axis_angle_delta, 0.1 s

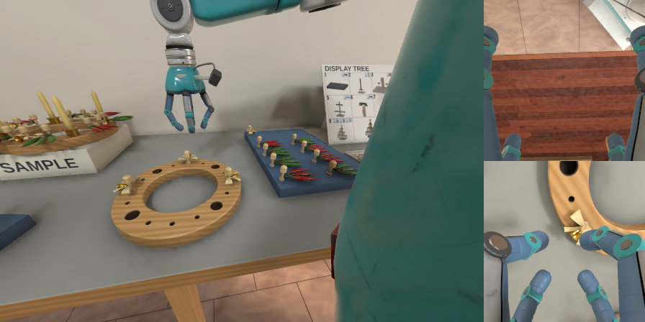R 472 -314 122, -1 0 -100, 62 78 -1, 40, tips 0 -27 123, 26 0 123, 0 27 123, -26 0 123. L 303 347 338, 0 0 -100, 0 -100 0, 126, tips 0 73 123, 73 0 123, 0 -73 123, -73 0 123. Base. Head -53 29. Camera 132 -73 236, 53 -70 -48, -80 -61 0

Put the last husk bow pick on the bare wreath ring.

right position: 0.1 -4.7 -0.1; rotation: 0.00 0.00 -1.00 20.0; gripper: 4.0; thumb: 0.0 0.0 0.0; index: 0.0 0.0 0.0; middle: 0.0 0.0 0.0; ring: 0.0 0.0 0.0
left position: 0.0 0.0 0.1; rotation: -0.33 -0.94 0.07 0.1
base: 0.0 0.0 0.0
